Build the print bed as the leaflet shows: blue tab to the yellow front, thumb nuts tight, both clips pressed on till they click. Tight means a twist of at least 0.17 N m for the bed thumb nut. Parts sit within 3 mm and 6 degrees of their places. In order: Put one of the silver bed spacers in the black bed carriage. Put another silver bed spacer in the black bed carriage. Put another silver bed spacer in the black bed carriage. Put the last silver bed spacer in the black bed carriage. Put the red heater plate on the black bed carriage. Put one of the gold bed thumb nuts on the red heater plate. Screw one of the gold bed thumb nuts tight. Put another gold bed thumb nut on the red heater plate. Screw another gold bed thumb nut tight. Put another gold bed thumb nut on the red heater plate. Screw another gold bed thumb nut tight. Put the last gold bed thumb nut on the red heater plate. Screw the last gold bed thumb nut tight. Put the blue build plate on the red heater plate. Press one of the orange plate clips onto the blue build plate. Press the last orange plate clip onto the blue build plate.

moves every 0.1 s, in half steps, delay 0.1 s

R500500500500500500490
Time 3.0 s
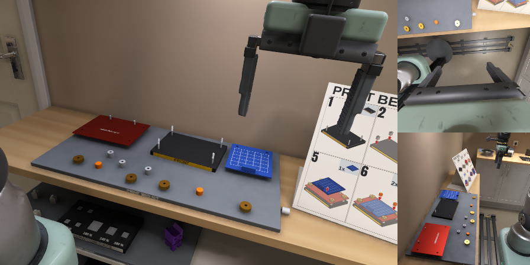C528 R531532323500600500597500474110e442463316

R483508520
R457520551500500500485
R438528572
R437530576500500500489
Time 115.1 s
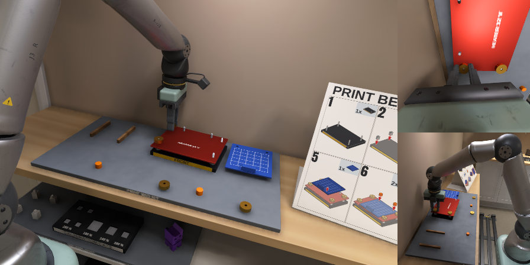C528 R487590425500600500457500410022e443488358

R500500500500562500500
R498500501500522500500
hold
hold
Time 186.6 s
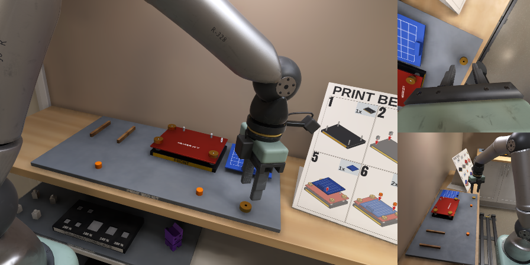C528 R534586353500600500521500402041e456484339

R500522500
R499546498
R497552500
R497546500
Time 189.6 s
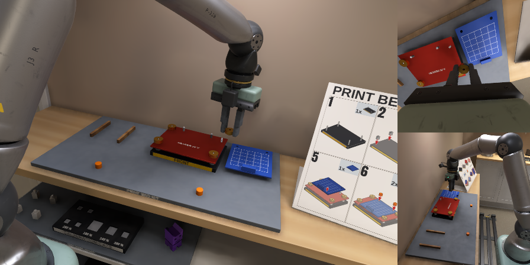C528 R526577403500600500588500453023e457490353

R497514542500488500500
R500512518
R499508508
hold
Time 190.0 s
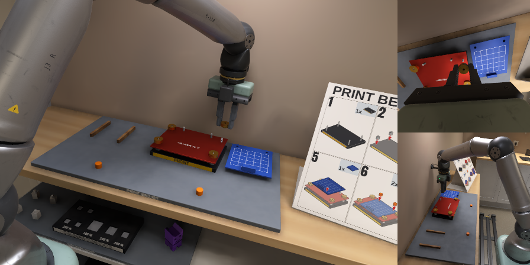C528 R525579412500600500592500460023e458492357

R500502500
hold
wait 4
R500502500
R499506498
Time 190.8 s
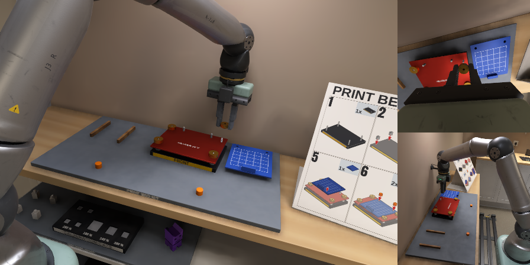C528 R525579412500600500592500460023e458492357

R497510497500498500500
R499510498
R500510500
R500512500
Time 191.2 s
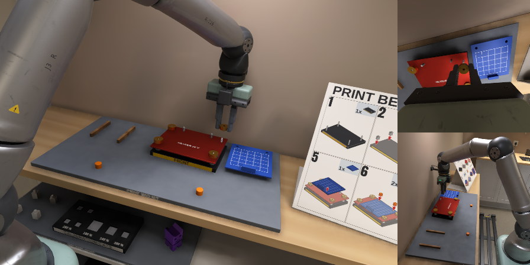C528 R525581411500600500592500461023e459493357

R499512498
R499510498
R500510500
R500510500
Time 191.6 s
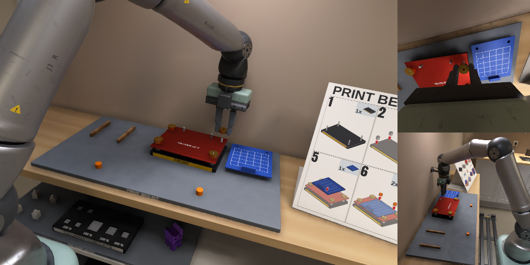C528 R524584411500600500592500461023e459493358

R500510500
R500510500
R500512500
R500512500
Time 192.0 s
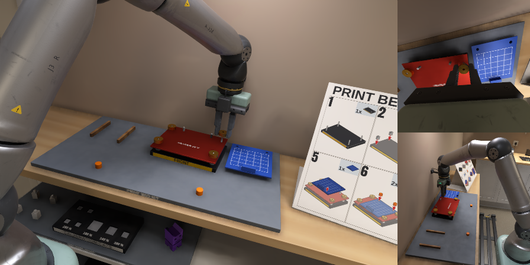C528 R525586411500600500592500461023e460494358

R500510500
R500510500
R500512500
R500512500
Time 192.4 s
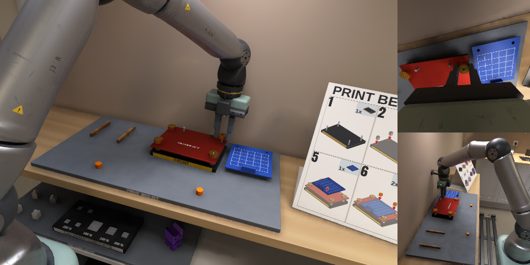C528 R524589411500600500592500461023e460494359

R500508500
R500500500
hold
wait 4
R502500499500540500500
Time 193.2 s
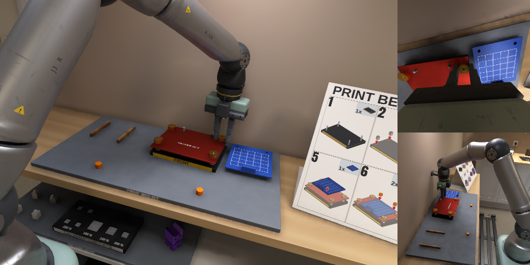C528 R524590411500600500592500461023e460494359

R500500500500580500500
R500500500500594500500
R500500500500594500500
R500500500500594500500
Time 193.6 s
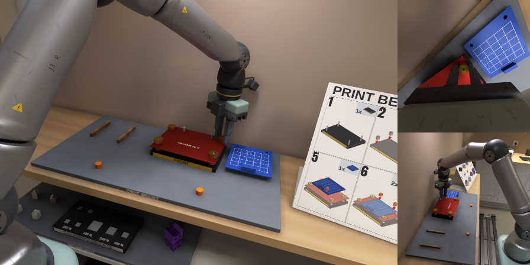C528 R524590411500600500549500413023e457495362

R502500499500594500500
R500500500500594500500
R500500500500594500500
R500500500500594500500
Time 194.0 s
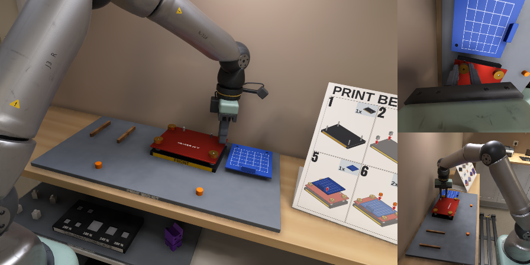C528 R524590411500600500479500402023e454496366

R502500499500594500500
R502500499500594500500
R502500499500580500510
R502500499500508500500
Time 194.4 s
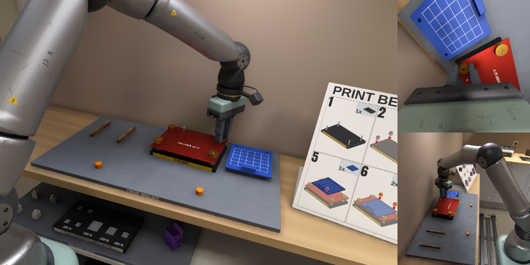C528 R525590411500600500422500437033e451498370

R498500501500430500500
R500498500500396500500
R500498500500390500500
R500500500500390500500
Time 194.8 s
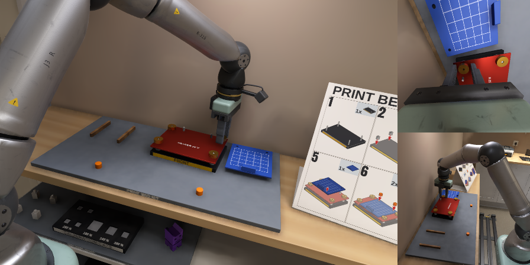C528 R525590411500600500477500403033e454496366

R500500500500390500500
R500498500500390500500
R500500500501390502500
R500500500501392502500
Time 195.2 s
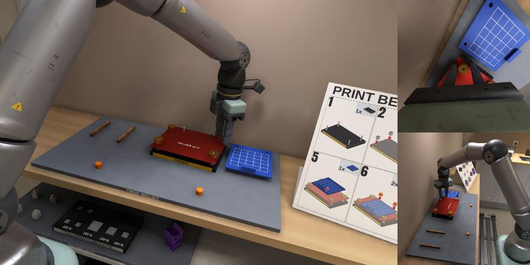C528 R524589411500600500558500418033e458495361

R500500500500392500500
R500500500500390500500
R500500500500390500500
R500500500502390499500
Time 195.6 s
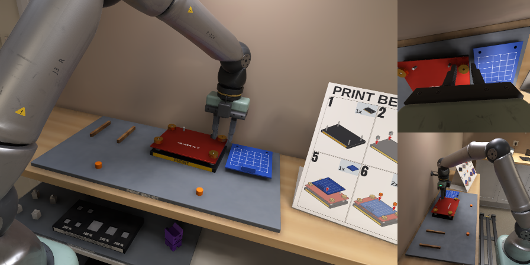C528 R525589411499600500599501488033e462494357

R500500500502390499500
R500500500500392500500
R500500500500392500500
R500500500500390500500
